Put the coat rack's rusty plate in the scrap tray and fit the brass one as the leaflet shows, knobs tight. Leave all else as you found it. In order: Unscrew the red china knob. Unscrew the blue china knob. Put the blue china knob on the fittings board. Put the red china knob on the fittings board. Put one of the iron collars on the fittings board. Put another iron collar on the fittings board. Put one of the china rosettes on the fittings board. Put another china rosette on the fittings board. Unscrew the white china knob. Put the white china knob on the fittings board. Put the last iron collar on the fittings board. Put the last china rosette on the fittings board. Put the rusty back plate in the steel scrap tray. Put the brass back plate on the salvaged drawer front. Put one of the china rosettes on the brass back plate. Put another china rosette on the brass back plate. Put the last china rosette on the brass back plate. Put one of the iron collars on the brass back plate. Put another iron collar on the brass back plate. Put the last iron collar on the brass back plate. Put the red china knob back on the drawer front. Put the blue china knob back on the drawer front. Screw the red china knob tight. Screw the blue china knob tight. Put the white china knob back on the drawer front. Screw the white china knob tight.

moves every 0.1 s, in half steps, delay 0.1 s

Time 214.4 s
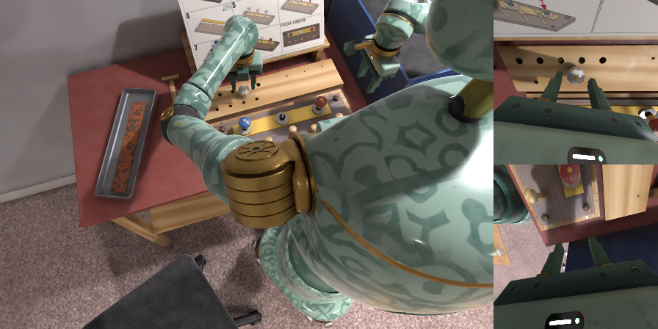C568 R581684383500600500473500596048e653624377 L495703396500600500600500505048e462649331

L502526499
L500514500
hold
L499502498
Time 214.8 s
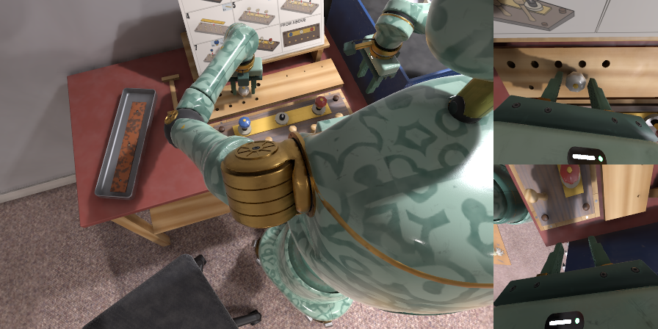C568 R581684383500600500473500596048e653624377 L495708396500600500600500505048e463651331

hold
L500498500501500502460
L500498500501500502460
L500500500500500500467
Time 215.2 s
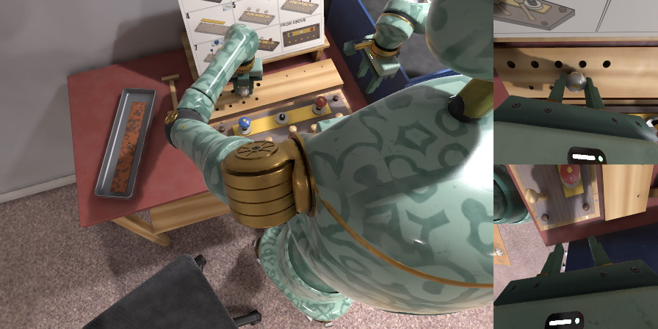C568 R581684383500600500473500596048e653624377 L495708396500600500600500505033e463651331

hold
hold
hold
L500482500
L501464497
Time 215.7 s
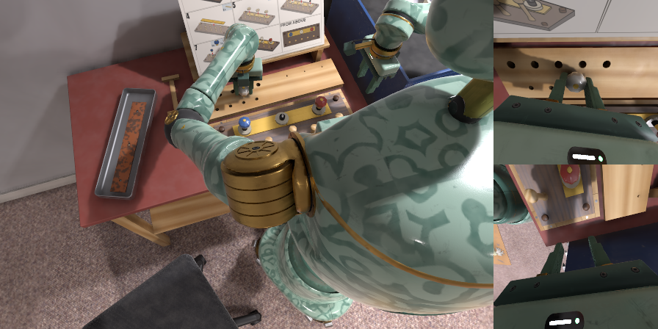C568 R581684383500600500473500596048e653624377 L495708396500600500600500505033e463651331

L503450497
L505446496
L514458487
L529478476
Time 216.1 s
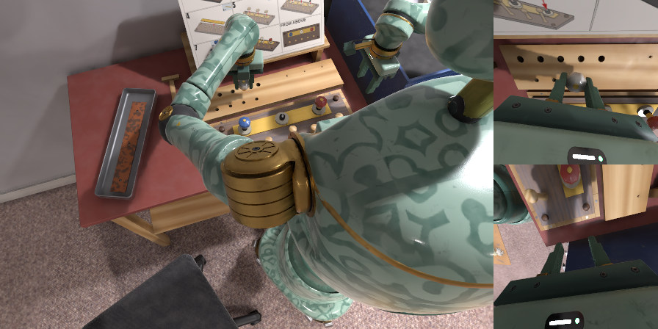C568 R581684383500600500473500596048e653624377 L495699396500600501600500505033e461647332

L548492460
L562498447
L569500440e508516494
L573500438
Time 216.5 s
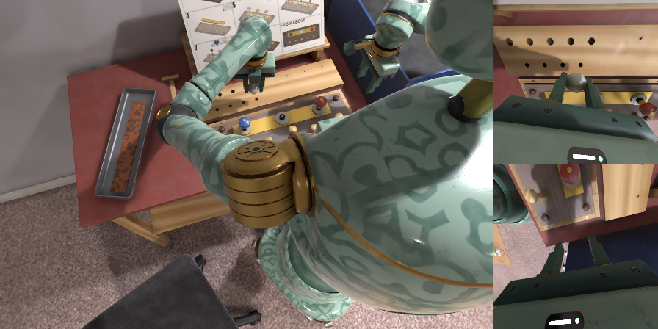C568 R581684383500600500473500596048e653624377 L504696388499600501600501505033e460648331

L572500441
L565502446
L551502457
L534504469
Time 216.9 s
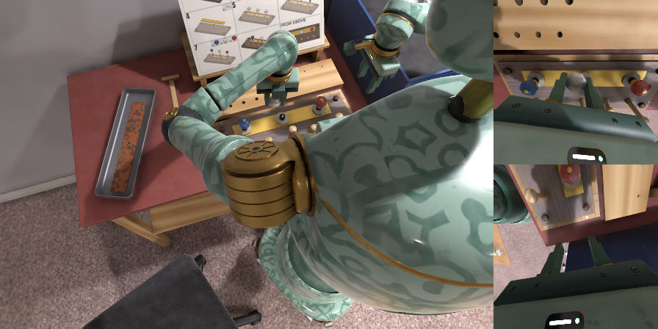C568 R581684383500600500473500596048e653624377 L519696375500600501600500505033e463650331

L517508484
L506512495
L502510499
L500502500500502500500
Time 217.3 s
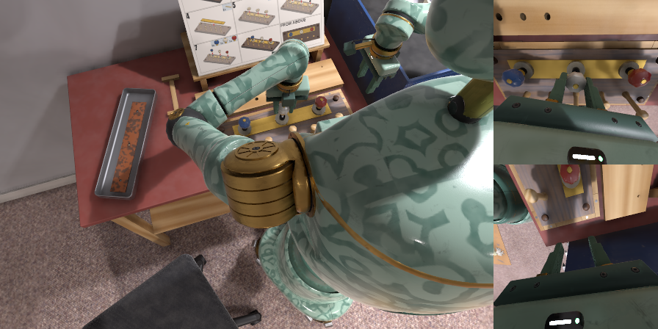C568 R581684383500600500473500596048e653624377 L524698371500600500600500505033e464652331

hold
hold
L499502498
L499506498
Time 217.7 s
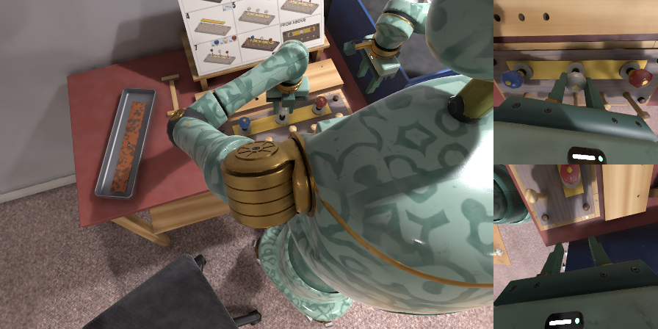C568 R581684383500600500473500596048e653624377 L524699371500600500600500504033e464652331

L499506498
L501506497
L501506497
L500506500
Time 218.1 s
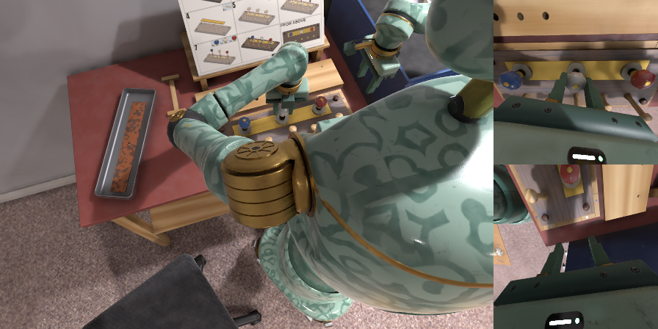C568 R581684383500600500473500596048e653624377 L524700371500600500600500504033e465653330

hold
hold
hold
L500500500
L500502500500506500500e505508496
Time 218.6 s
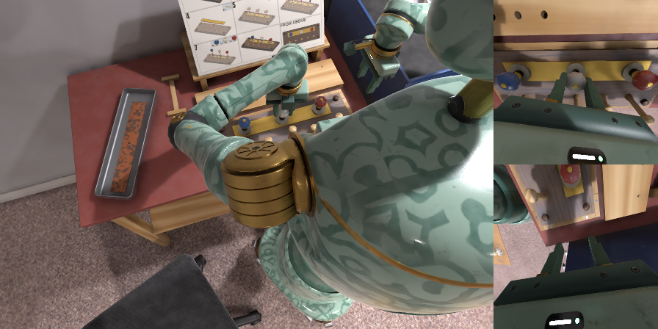C568 R581684383500600500473500596048e653624377 L524701371500600500600500504033e465653330

L500502500500542500500e506510495
L500502500500582500500
L500502500500602500500
L500502500500606500500
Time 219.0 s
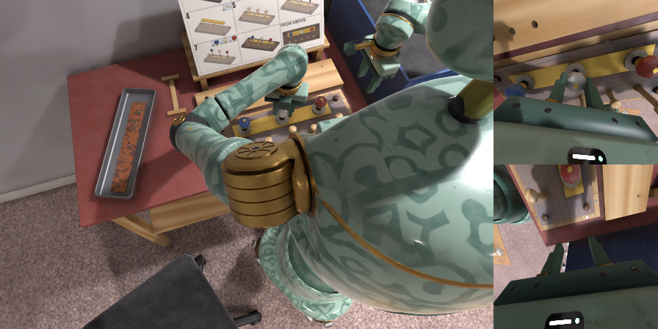C568 R581684382500600500473500596048e653624377 L524701371500600500596500474033e465654329

L500502500500606500500e506510493
L500502500500606500500
L502502499498606501500
L502502499497606499500e505508496
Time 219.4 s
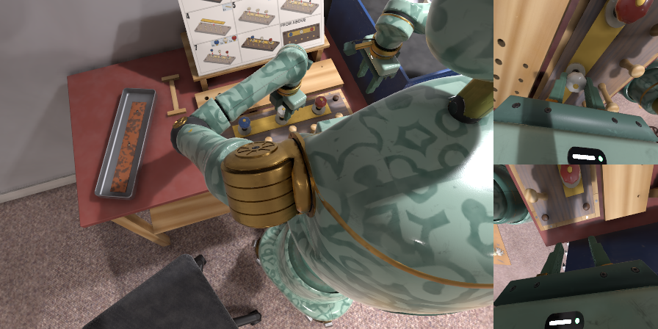C568 R581684382500600500473500596048e653624377 L524701371500600501550501413033e466656328

L502502499497606499500
L502502499497606499500
L501502497497606499500
L501502497497606499500e506508495
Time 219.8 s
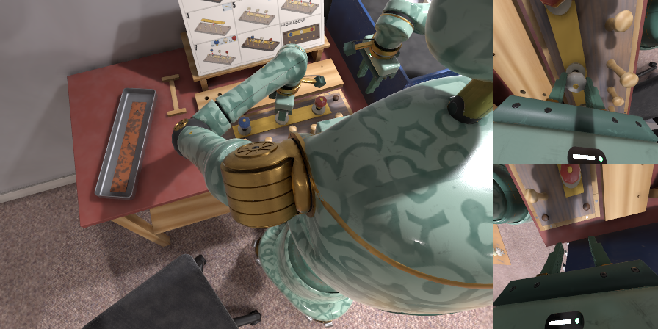C568 R581684382500600500473500596048e653624377 L524701371500600501483501401033e466657328

L501502497498604501500
L501502497498604501500
L501502497498606501500e508506498
L501502497498606501500
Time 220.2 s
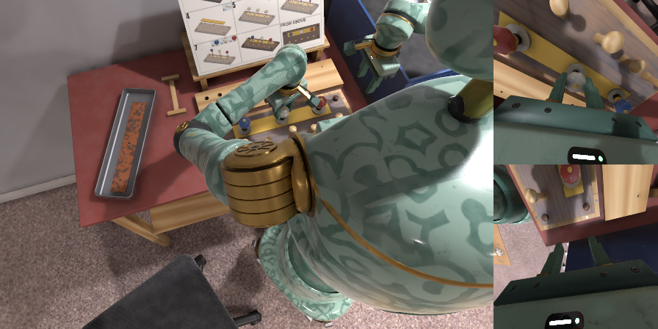C568 R581684383500600500473500596048e653624377 L524701372501600501413501450033e467658327

L501502497498604501500
L501502497498604501500e508506498
L501502497498606501500
L501502497498606501500
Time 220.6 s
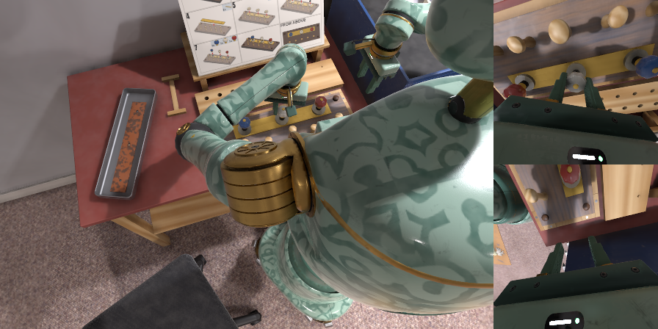C568 R581684383500600500473500596048e653624377 L524701372501600501404501526033e468659326

L501502497498604501500e508508498
L499502498498604501500
L499502498498604501500
L499502498499598503500e507506497
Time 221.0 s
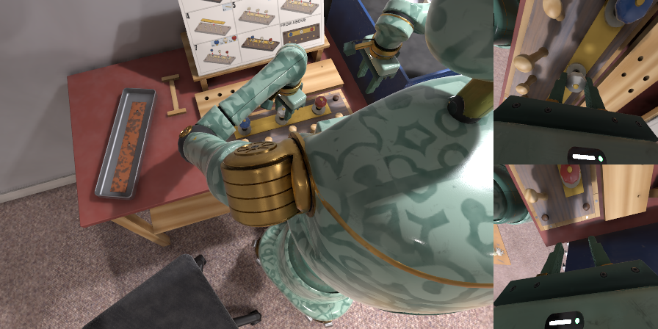C568 R581684383500600500473500596048e653624377 L524701371501600500450500587033e469660325

L499502498499562503500
hold
L499502498498504501500
hold
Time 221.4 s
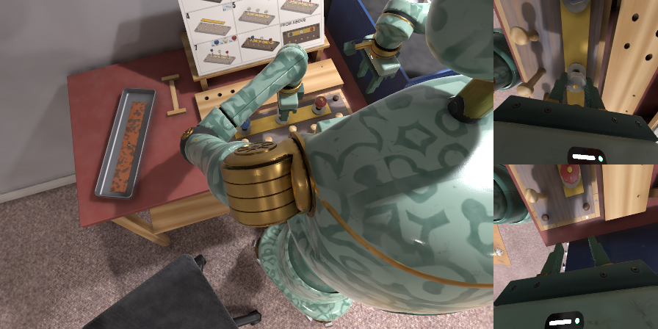C568 R581684383500600500473500596048e653624377 L524701371500600500495500600033e470661325

hold
L500498500500500500500
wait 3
L499500498500496500510
L499502498498484501500
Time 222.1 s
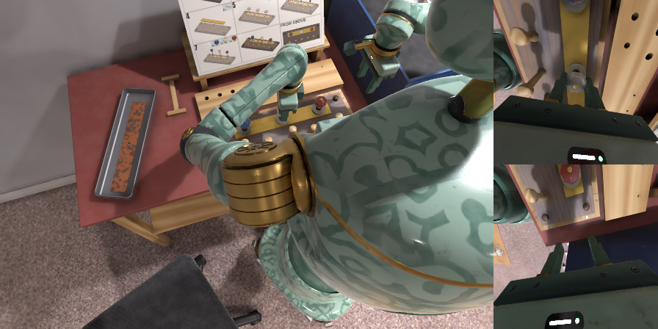C568 R581684382500600500473500596048e653624377 L524701371500600500496500600033e470661325

L499502498499448503500
L499502498501412502500
L499502498500394500500e496498502
L499502498500390500500
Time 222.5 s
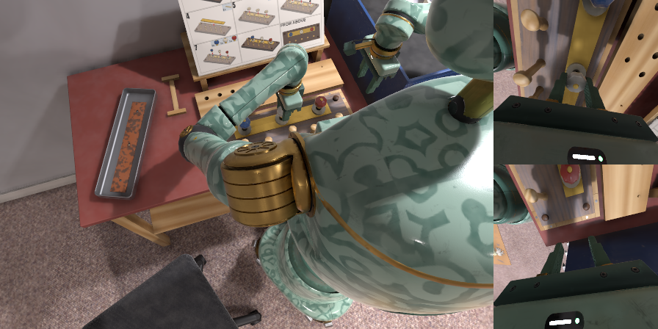C568 R581684383500600500473500596048e653624377 L524701371500600500461500592033e469660326

L502500499501390502500
L500498500501390502500e497494503
L500498500500390500500
L499500498500390500500
